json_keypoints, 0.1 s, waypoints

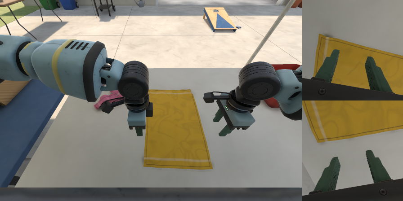R 400 -251 132, -4 0 -100, 100 0 -4, 48. L 400 40 133, -4 0 -100, 100 1 -4, 48. Base. Head 0 50. Camera 189 0 528, 64 0 -77, 0 -100 0
{"right": {"points": [404.5, -250.7, 251.8, 365.8, -250.9, 133.3, 433.8, -250.6, 130.6]}, "left": {"points": [405.4, 39.9, 252.5, 434.5, 40.4, 131.2, 366.2, 39.7, 134.1]}, "base": [0.0, 0.0, 0.000], "head": [0.000, 0.873]}

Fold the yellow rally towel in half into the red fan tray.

{"right": {"points": [448.3, -241.0, 234.7, 408.1, -241.6, 116.7, 476.0, -240.7, 113.1]}, "left": {"points": [448.6, 26.2, 235.2, 476.3, 26.6, 113.6, 408.1, 26.0, 117.2]}, "base": [0.0, 0.3, 0.000], "head": [-0.007, 0.872]}
